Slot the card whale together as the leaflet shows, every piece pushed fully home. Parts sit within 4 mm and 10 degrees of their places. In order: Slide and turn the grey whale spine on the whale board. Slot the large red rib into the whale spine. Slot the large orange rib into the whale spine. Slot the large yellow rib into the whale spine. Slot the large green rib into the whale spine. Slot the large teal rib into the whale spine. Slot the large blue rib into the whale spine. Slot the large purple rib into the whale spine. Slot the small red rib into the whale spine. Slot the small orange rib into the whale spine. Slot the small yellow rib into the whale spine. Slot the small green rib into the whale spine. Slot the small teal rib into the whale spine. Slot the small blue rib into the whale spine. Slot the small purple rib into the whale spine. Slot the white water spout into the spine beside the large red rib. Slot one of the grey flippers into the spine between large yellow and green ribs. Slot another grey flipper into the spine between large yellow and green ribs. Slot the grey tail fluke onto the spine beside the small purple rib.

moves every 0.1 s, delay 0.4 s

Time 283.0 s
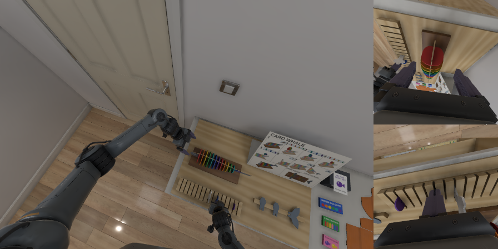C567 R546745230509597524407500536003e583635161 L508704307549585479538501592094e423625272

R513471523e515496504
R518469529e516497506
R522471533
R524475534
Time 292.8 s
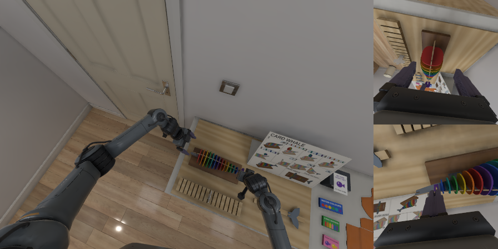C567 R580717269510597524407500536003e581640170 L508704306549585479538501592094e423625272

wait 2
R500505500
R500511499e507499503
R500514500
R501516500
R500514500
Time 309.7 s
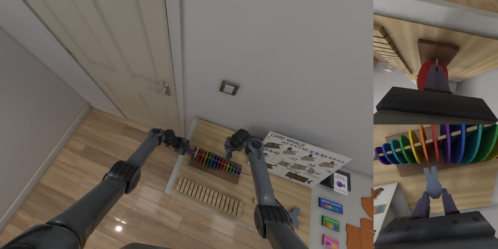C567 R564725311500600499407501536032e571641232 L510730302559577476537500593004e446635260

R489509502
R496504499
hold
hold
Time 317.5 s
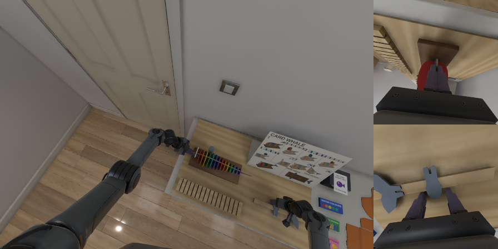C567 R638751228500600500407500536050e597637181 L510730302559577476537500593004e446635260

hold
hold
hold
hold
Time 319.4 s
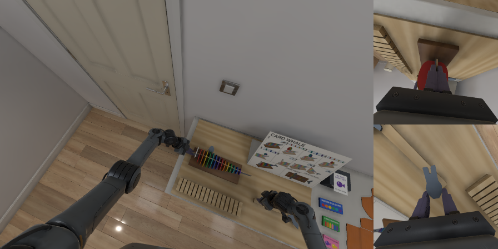C567 R606738238500600500426500433032e603630171 L510730302559577476537500593004e446634260

R448497516500473501500e492510517
R449498516500473500500
R448498515500473500500
R449497515500472500500
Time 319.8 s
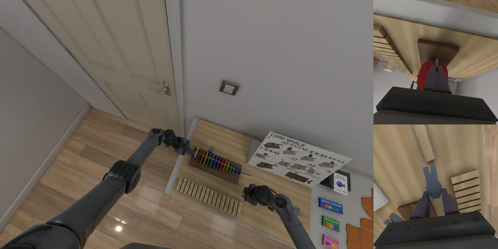C567 R586737243500600500456500410032e603631174 L510730302559577476537500593004e446634260

R448498515500471501500
R449499515500469501500
R449499515500467500500
R450499515500465500500
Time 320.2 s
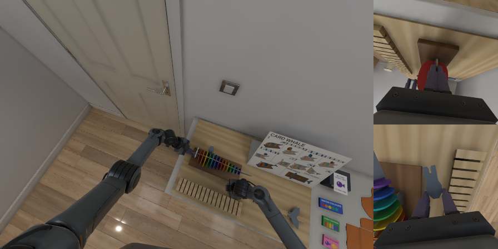C567 R560736251500600500503500400032e598637187 L510731302559577476537500593004e446634261

R456499513500464500500
R463499511500463500500
R473500507500464500500
R483500505500467500500
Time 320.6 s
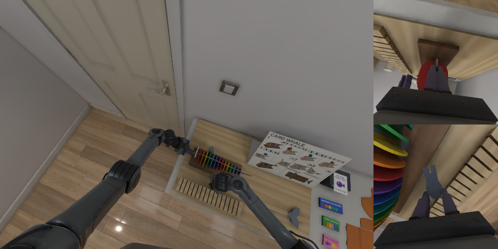C567 R537735258500600500552500414032e591642203 L510731302559577476537500593004e446634261

R493500502500478500500
R497499500500488501500
R499500499
R500500500500499500500
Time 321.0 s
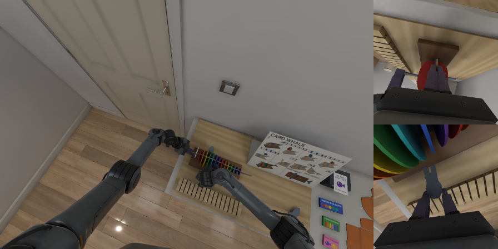C567 R520742264500600500589500455032e582649219 L505738303559577477536500593004e441642262

R500500500
hold
hold
hold
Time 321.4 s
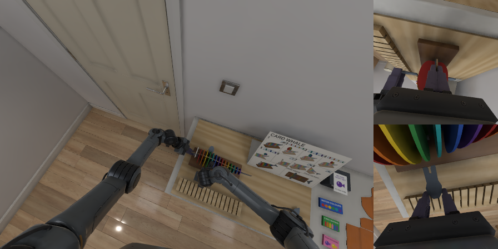C567 R524735262500600500593500464032e586641219 L510731302559577476537500593004e446634260

hold
R502500502500501500500
R503500505
R503500506500501500500e497501499
R503500507
R503500506
R504500508
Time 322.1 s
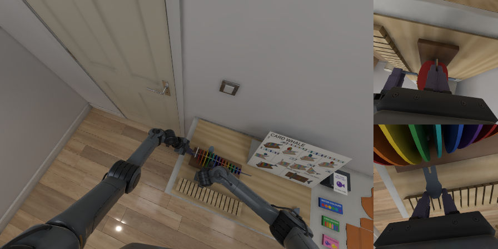C567 R524735262500600500593500463032e586641219 L510731302559577476537500593004e446634260

R504500508
R504500509
R503500508
R503500508
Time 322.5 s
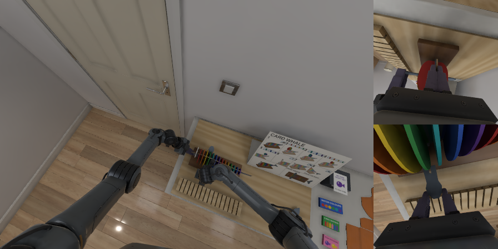C567 R525735266500600500593500463032e586641220 L510731302559577476537500593004e446634261

R503500507
R502500505500500500512
hold
hold
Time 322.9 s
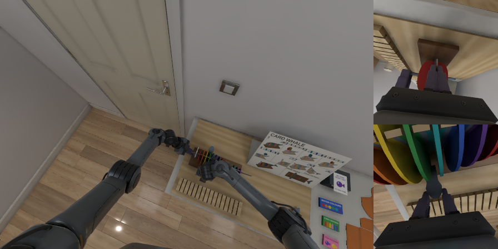C567 R527735269500600500593500463032e585641222 L510731302559577476537500593004e446634261

hold
hold
hold
hold
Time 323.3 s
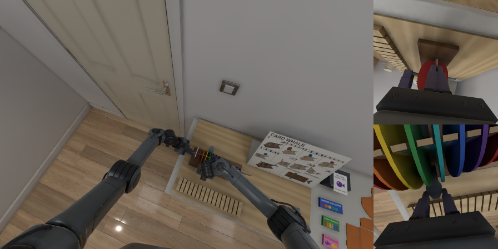C567 R527735271500600500593500463037e585640223 L510731302559577476537500593004e446634261

hold
R501491500500502500500
R503483499500504500500
R512484495500511500500
R523488489499519500500
R536493482499521500500
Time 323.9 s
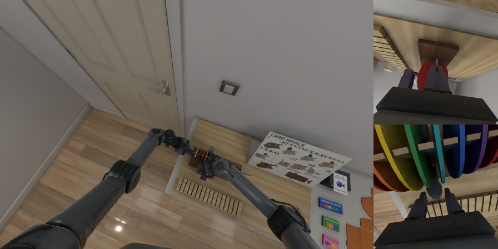C567 R528735271500600500593500462044e585641222 L510731302559577476537500593004e446634261

R545498479500520499506
R550501477500518500500
R549503477500516500500
R550504477500514500500e530484470
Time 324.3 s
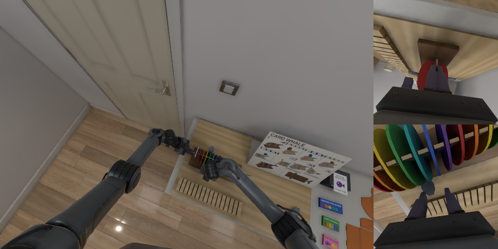C567 R535728268499600500583500444044e591640213 L510731302559577476537500593004e446634261

R549505477500513500500e528482471
R549506477500512500500
R549506477500512500500
R549506477500512500500
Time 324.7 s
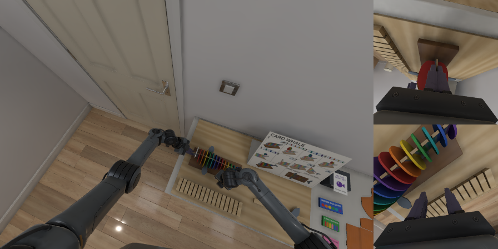C567 R557728258500600500565500424050e606634199 L510731302559577476537500593004e446635260

R549507477500512500500
R549508477500512500500
R549507477500511500500
R549507478500511500500
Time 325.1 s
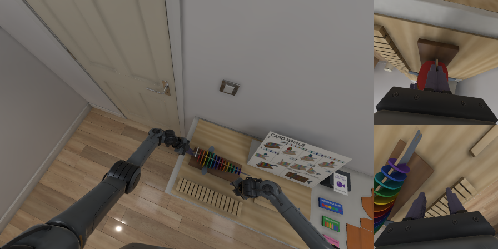C567 R579731248500600500549500413050e617624189 L510730302559577476537500593004e446635260

R549508477500512500500
R549508477500512500500
R549508477500512499500
R549509478500513499500e502493492
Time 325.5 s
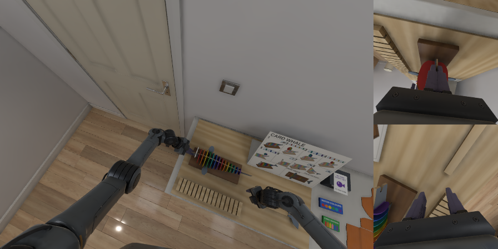C567 R600734238500600500533500406050e625614183 L510730302559577476537500593004e446635260

R548509477500513500500
R548509477500514500500
R549508477500516500500
R547509478500520500500
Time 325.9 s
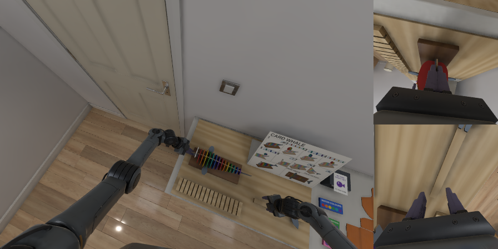C567 R622737228500600500514500401050e627609180 L510730302559577476537500593004e446634260

R542508480500521500500
R528505487500519500500
R514503493499515499500
R505502497499509499500
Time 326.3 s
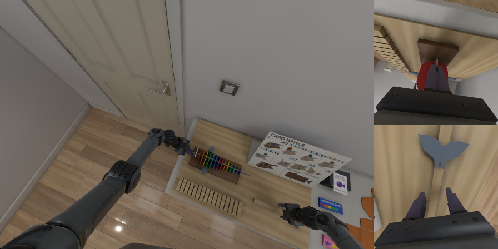C567 R644741218500600500490500400050e627610180 L510730302559577476537500593004e446635260

R502501499500503500500
hold
hold
hold
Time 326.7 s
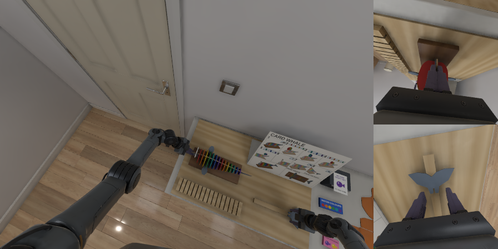C567 R655744213500600500465500406050e625613181 L510730302559577476537500593004e446635260

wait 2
R498504503
R496510505
R497514505500499500500
R499514502
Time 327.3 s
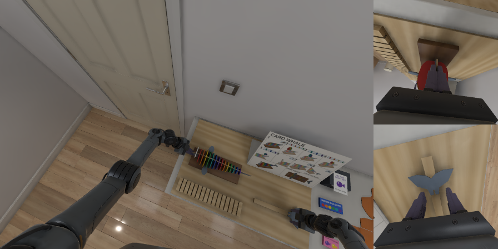C567 R655744213500600500464500407050e625613181 L510730302559577476537500593004e446635260

R500511501
R499507500
R500503500
hold
